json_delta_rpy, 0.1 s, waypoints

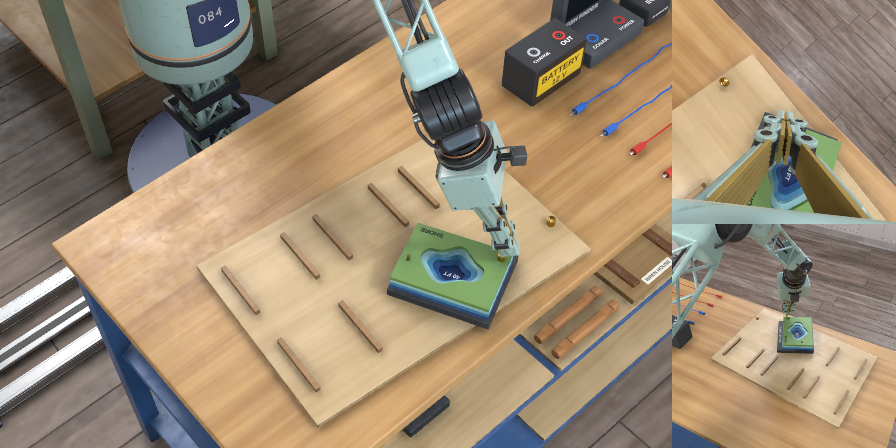R 1030 7 106, 27 22 -94, 64 -77 0, 0. Camera 1712 -822 1500, -51 36 -78, 62 78 -5

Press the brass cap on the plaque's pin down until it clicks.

{"arm": {"position": {"x": 0.0, "y": 0.0, "z": 1.0}, "rotation": {"roll": -0.1, "pitch": 0.1, "yaw": -0.5}}}
